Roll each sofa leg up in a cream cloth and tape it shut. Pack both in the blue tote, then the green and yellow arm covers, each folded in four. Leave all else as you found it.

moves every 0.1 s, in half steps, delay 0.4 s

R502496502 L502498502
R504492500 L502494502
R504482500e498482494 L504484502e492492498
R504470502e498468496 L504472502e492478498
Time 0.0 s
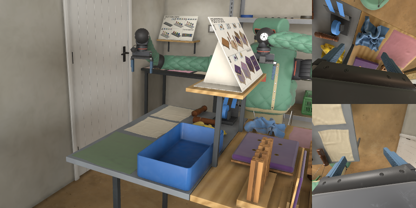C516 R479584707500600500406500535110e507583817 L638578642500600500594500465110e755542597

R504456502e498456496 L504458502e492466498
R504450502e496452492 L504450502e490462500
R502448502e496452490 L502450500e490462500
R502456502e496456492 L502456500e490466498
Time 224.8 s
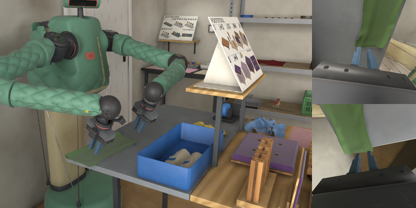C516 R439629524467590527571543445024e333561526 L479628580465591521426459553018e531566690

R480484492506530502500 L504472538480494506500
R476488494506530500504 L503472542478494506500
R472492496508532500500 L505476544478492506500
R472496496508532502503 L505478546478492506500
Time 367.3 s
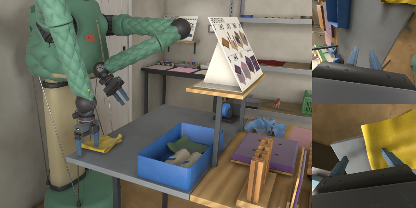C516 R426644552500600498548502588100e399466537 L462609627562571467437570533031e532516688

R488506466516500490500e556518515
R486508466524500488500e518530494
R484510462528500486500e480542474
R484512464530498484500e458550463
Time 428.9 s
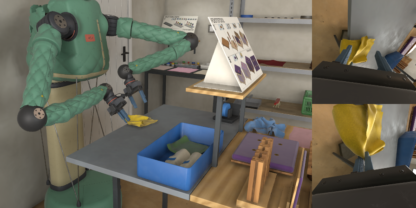C516 R463642646562571467562429467007e368606555 L479626670545582464570443458070e553541753

L492542496492500490500e482556504
L494534498e486550522
L496528502498500498488e490540530
L500520504500500500500e492530532
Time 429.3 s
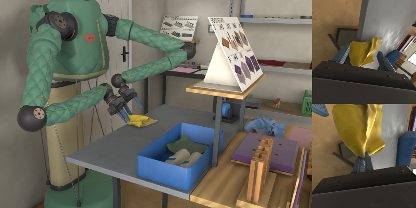C516 R463642646562571467562429467007e368606555 L473638670553574458565433464082e549555746

L502516502500500500481e494524530
L504508500e496518530
L504502498e498512528
L504498498e500504518
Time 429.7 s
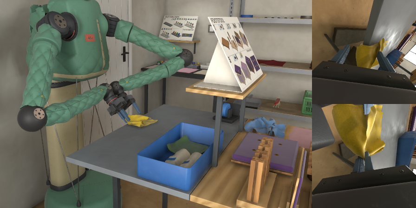C516 R463642646563571467562429467007e368606555 L471646670556570456562429466076e545566748

hold
hold
hold
L502494502500500500487
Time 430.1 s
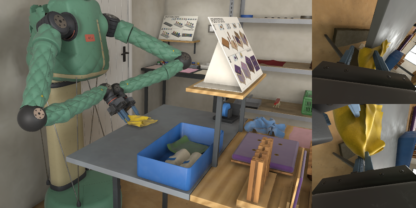C516 R463642646562571467562429467007e368605555 L472648669556570456562429466057e544571754

L506490500500500500474
L508488498
L508486498500500500476
L504488498
L502490500500500502490
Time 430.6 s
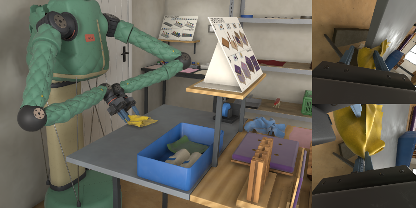C516 R463642646562571467562429467007e368606555 L473648669556570456562429466057e544571755

L502484500
L506484498500500500495
L506484498500500500495
L506486498
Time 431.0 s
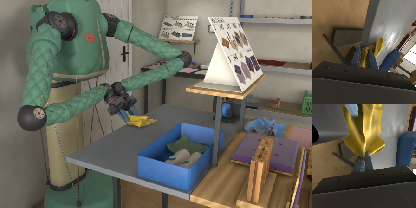C516 R463642646562571467562429467007e368605555 L474645668556570456562429466019e544569755

L502492500
hold
hold
hold
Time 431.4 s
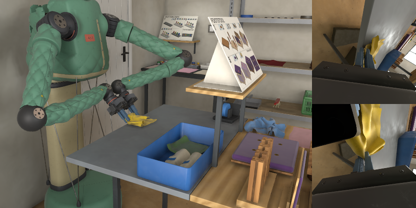C516 R463642646563571467562429467007e368605555 L475642668556571456562430466006e545567756

hold
R500488500500500502500 L500488504e506486500
R502476496502500504500 L504478504502500504500e510474506
R508462492506500510500 L510464502506500512500e514460518
R512450488510500518500 L516450498510500518500e522444530
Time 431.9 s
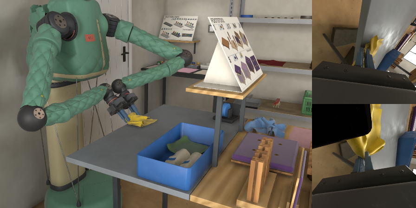C516 R463642646563571467562429467007e368605555 L475642668556570456562430466006e545567756

R520438484512500520500 L524440492510500520500e524432534
R526434480510500520500 L530436486510500520500e524422530
R532432476508500518500 L536432482510500518500
R536434472508500516500 L540432479510500516500
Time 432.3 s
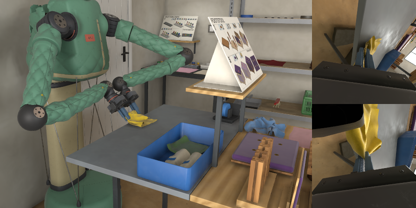C516 R464638644560574468565432465007e369604553 L477638668553573458565433465006e547563757

R542432467508500514500 L546432473508500512500
R546432465506500510500 L548432467506500510500
R546438463 L548438467e508438510
R545442459 L546442465e508444506
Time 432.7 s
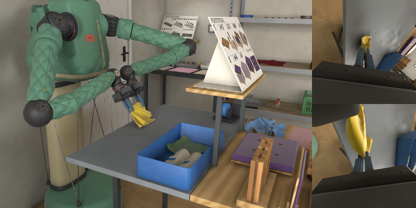C516 R470624640548584474574446461007e378597549 L483624664542583464574446460006e552547763

R539454460498502498500 L540454467498500498500e502462498
R530464466496502496500 L530466470498500496500e502474494
R520476474 L524476478498498496500
R512486484498500496500 L514486488498498496500
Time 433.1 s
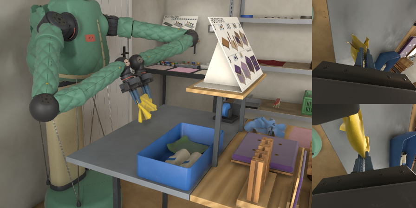C516 R480611633542588478578453459007e386590545 L493610657535588467578453458006e555533766

R506492492 L508494496498500496500
R502496498498500498500
hold
hold
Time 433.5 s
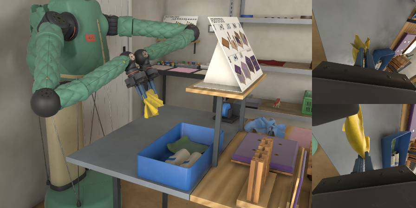C516 R487603625543587477577451459007e388584542 L500603650537587467577452458006e555526764

L500500504
hold
hold
hold
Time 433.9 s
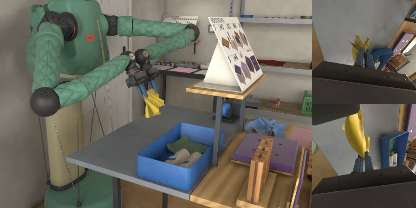C516 R488602624544587477577450459007e388584542 L501602649538586466576450459006e555526764

hold
hold
hold
hold
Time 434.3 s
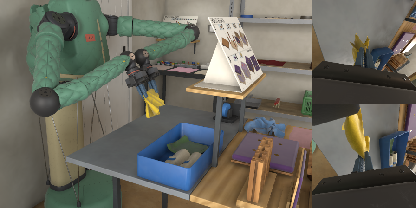C516 R488602624544587477576450459007e388583542 L501602649538586466576450459006e555526764

hold
hold
hold
hold
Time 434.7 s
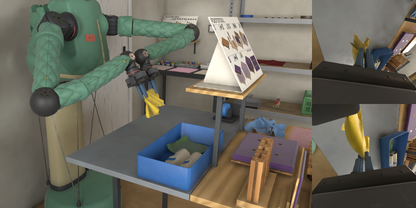C516 R488602624544587477576450459007e388583542 L501602649538586466576450459006e555526764

hold
hold
R514504494 L516506498
R530512488 L530514492
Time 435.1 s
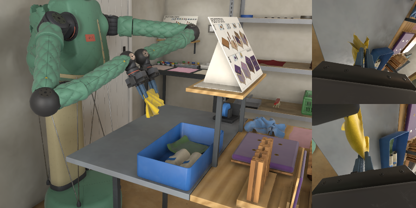C516 R488602624544587477576450459007e388583542 L501602649538586466576450459006e555526764

R534524488500500502500 L536526490502500502500
R532534492 L534534494502500504500
R520542498502500504500 L522542502502500504500
R504544506 L506544510e498522506
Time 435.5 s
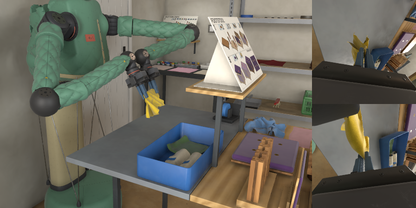C516 R489603624544587477576450459007e388583542 L502602648538586466576450459006e555526764

R486542514 L488542518
R472540522e486516506 L472540526
R460540527 L462540532
R454540531498502498500 L456540535500500498500
